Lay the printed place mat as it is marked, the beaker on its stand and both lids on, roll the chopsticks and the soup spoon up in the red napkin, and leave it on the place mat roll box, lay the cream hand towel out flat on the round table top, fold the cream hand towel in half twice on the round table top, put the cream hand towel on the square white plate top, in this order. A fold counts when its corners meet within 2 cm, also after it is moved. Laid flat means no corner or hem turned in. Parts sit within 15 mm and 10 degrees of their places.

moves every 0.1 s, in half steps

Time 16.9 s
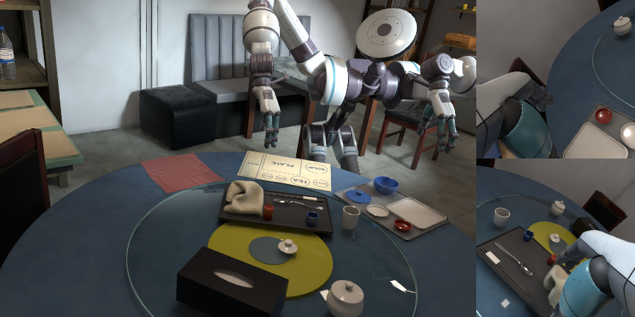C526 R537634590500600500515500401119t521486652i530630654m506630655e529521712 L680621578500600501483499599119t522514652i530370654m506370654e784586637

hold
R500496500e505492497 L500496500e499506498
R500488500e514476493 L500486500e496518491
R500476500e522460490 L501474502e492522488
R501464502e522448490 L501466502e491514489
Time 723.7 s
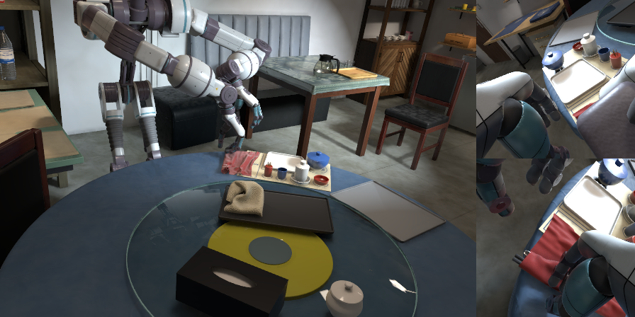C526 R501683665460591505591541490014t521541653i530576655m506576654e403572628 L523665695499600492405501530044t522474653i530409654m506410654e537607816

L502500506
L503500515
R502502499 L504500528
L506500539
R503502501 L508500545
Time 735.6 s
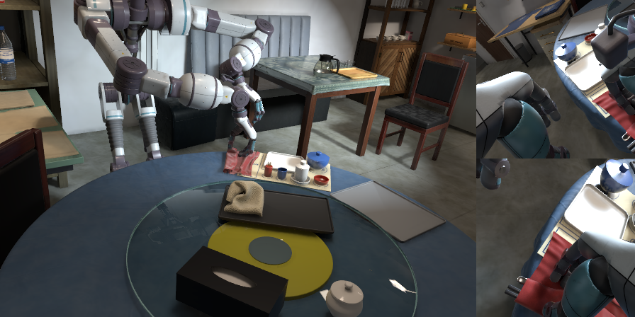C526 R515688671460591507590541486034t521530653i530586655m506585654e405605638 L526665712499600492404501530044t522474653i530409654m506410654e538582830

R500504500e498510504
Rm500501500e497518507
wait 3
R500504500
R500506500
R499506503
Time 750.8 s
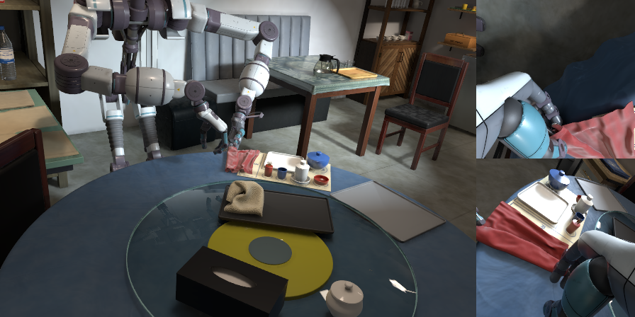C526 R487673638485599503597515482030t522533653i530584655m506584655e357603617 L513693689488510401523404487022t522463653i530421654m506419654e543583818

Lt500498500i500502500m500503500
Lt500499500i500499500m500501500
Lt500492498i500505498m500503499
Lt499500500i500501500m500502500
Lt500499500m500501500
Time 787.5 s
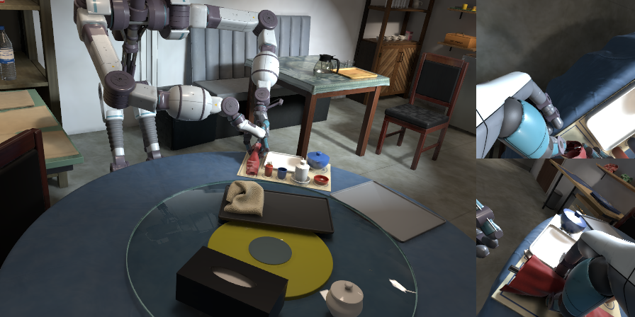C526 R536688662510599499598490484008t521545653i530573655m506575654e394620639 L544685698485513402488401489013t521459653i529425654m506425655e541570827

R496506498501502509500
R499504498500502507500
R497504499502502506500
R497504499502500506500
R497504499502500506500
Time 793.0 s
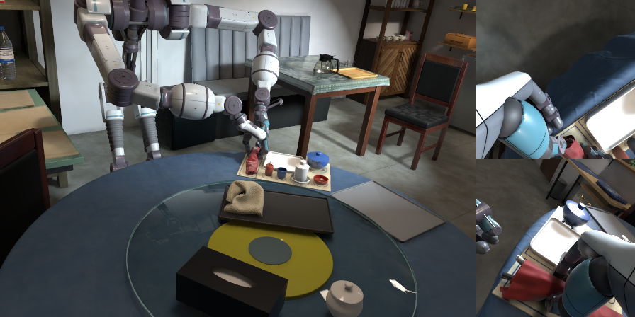C526 R534689661502600500598498482013t521541653i530575655m506576654e396618639 L544685698485513402488401489013t521459653i529425654m506425655e541570827

R500498500t500494500i500505500m500504500
hold
hold
hold
Rt501499500i500502500m500502500
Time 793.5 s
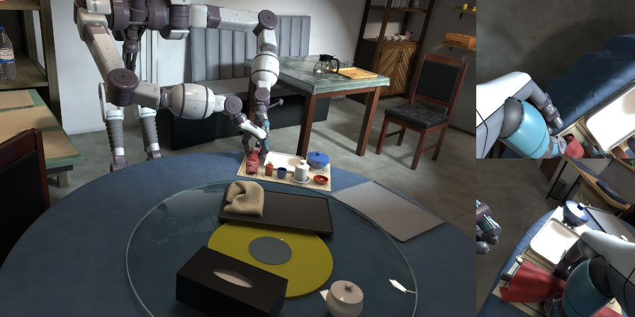C526 R534689661502600500598498482023t521536653i530580655m506580654e396618639 L544685698485513402488401489013t521459653i529425654m506425655e541570827

Rt501498500
hold
Rt500497500i500503500m500503500
hold
hold
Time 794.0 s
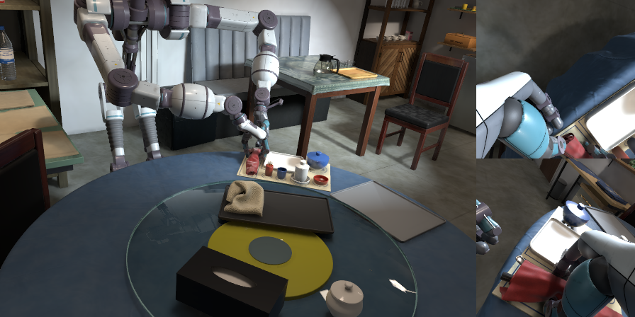C526 R534689661502600500598498482031t521532653i530584655m506584654e396618639 L544685698485513402488401489013t521459653i529425654m506425655e541570827

Rt500498500i500501500m500501500
Rt500497500i500502500m500502500
hold
hold
Rt500498500i500502500m500502500
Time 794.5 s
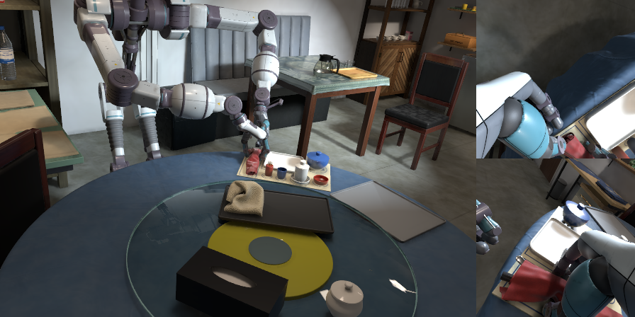C526 R534689661502600500598498482035t521530653i530586655m506586654e396618639 L544685698485513402488401489013t521459653i529425654m506425655e541570827

Ri500502500m500502500
hold
Rt500497500i500503499m500503500
Ri500503499
Ri500502500
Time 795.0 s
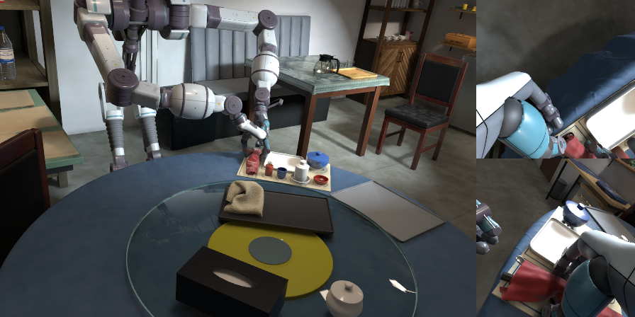C526 R534689661502600500598498482043t521526653i530590654m506590654e396618639 L544685698485513402488401489013t521459653i529425654m506425655e541570827

Rt500498500i500502500m500502500
Rt500497500i500502500m500502500
Rm500502500
Rt501497500i500503500m500503500
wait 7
R500496500
R500490500
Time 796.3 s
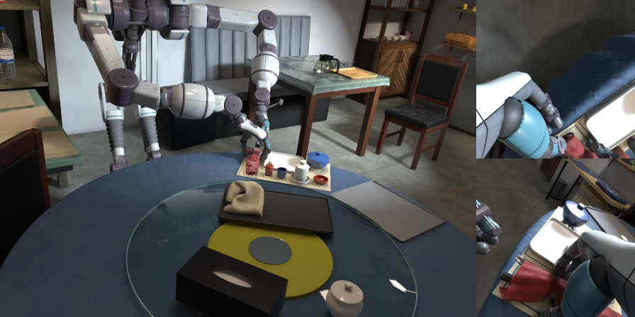C526 R534688662502600500598498482051t522522653i530594654m506594654e396618639 L544685698485513402488401489013t521459653i529425654m506425655e541570827

R500482500
R500476500
R501470502
R501468502e503480491
R500468500
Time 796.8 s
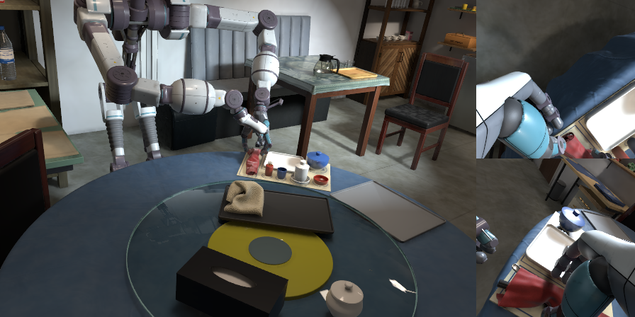C526 R534682662502600500598498482051t522522653i530594654m506594654e396615637 L544685698485513402488401489013t521459653i529425654m506425655e541570827

R499470498
R492474495501500502500
R482476490
R467484483501500504500
R454488477502500506500
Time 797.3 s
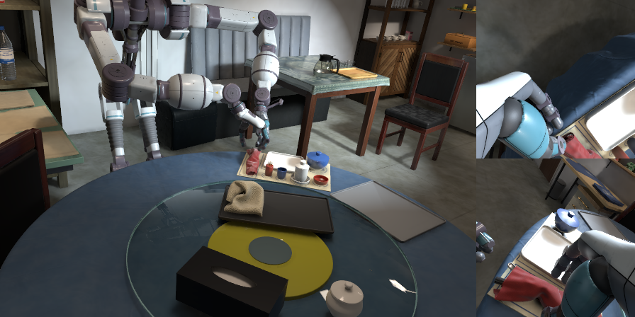C526 R530676659501600500598500482051t522522653i530594654m506594654e393612634 L544685698485513402488401489013t521459653i529425654m506425655e541570827

R449490476502500506500e463484472
R446492473502500506500
R448492475500500507500
R448494475501500509500
R448492475503500508500
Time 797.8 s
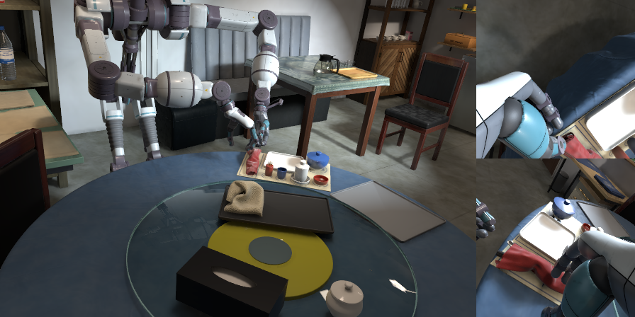C526 R516673653495600501598505482051t522522653i530594654m506594654e383609627 L544685698485513402488401489013t521459653i529425654m506425655e541570827

R446492473503500508500
R446492473502500506500e459484477
R446492473502500506500e459480477
R448494475502500506500
R448492475501500509500
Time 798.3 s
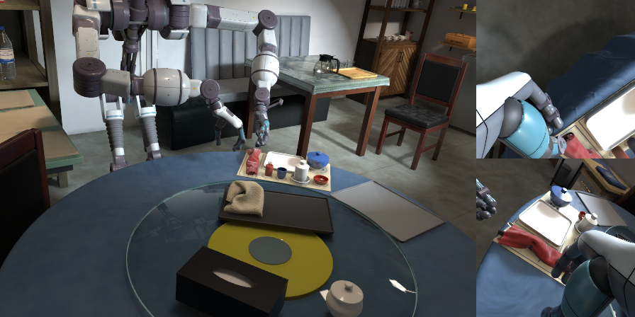C526 R502672646490599502598510482051t522522653i530594654m506594654e372606622 L544685698485513402488401489013t521459653i529425654m506425655e541570827

R449492473501500509500
R454492477502500506500
R465496482501500504500
R476498489502500503500
R490498495
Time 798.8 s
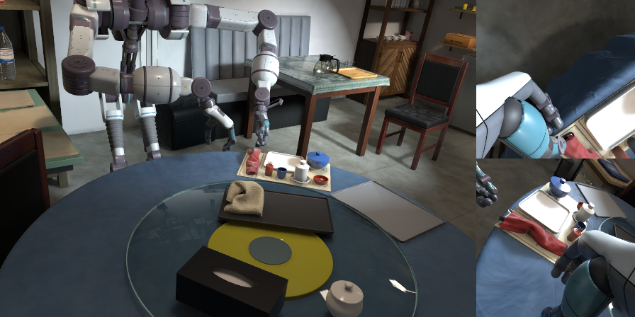C526 R493670642486599503597514482051t522522653i530594654m506594654e363604619 L543685698485513402488401489013t521459653i529425654m506425655e541570827

hold
hold
R506500498498504501500
R512498497500510500500
R523494495499518498500e521496503
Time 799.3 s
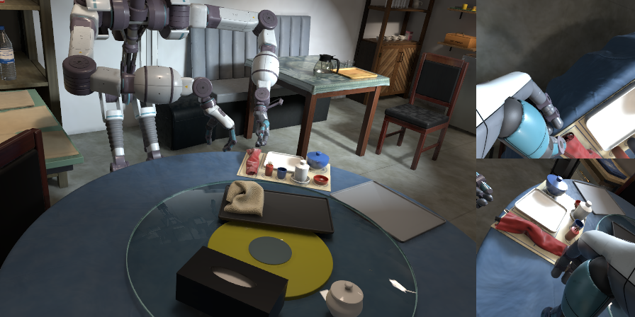C526 R494670641486599504596515478051t522522653i530594654m506594654e364604619 L544685698485513402488401489013t521459653i529425654m506425655e541570827

R532492494498522497500
R538490492498526497500
R539490491498530497500
R541490490498530497500
R542490492496530498500
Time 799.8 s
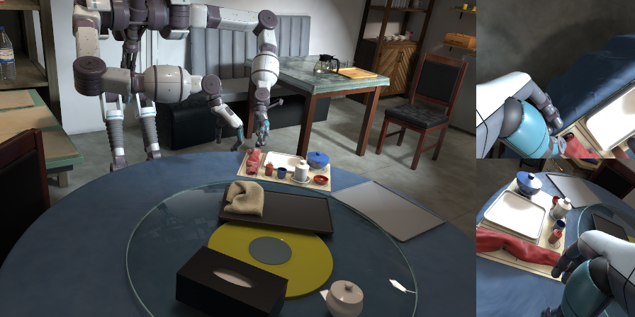C526 R504667639490599506589512455051t522522653i530594654m506594654e372605621 L544685698485513402488401489013t521459653i529425654m506425655e541570827

R542490492496530498500
R541490493498530497500e544498517
R539492491498530497500e544498517
R542490492498530497500e545498518
R541492490496530498500
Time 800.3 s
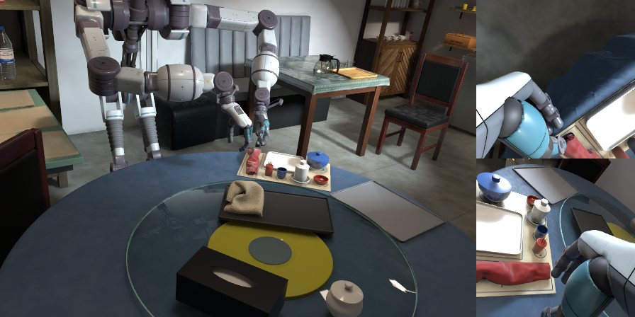C526 R515665637493600507574510433051t522522653i530594654m506594654e384605626 L544685698485513402488401489013t521459653i529425654m506425655e541570827

R541490490496530498500t500498500i499501500m500501500
R541492493496530498500
R541496493496530498500
R542498492496530498500
R542502492496530498500
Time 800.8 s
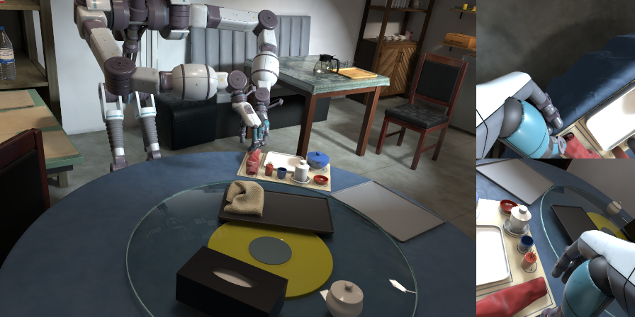C526 R525664634497600506553507416053t522521653i529595654m506595654e397605633 L544685698485513402488401489013t521459653i529425654m506425655e541570827

R543502493494530499500e556494535
R542504492494528499500e559490536
R542502492494528499500
R542504492496530498500
R543504493496530498500e566478546
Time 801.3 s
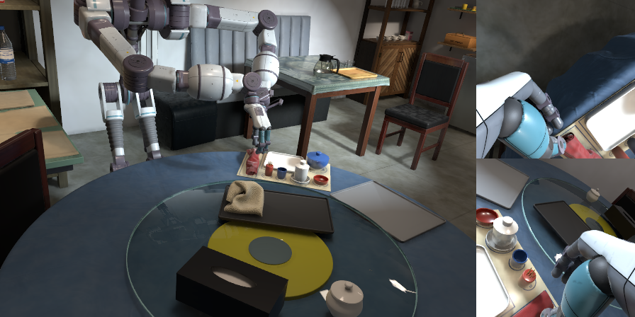C526 R536665632499600504529504405054t522521653i529595654m506595654e411604642 L544685698485513402488401489013t521459653i529425654m506425655e541570827

R544504490496530501500e567464547
R544500490494530499500e569466555
R542504492494530499500e568482563
R541504493494528499500
R534508494497524499500
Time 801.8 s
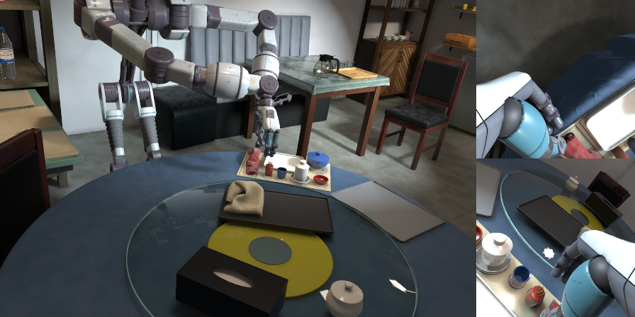C526 R547666630500600501504501400054t522521653i529595654m506595654e429598657 L544685699485513402488401489013t521459653i529425654m506425655e541570827

R526510495497518499500
R517518496497510499500
R506524498497504499500
R502524499
R499520498
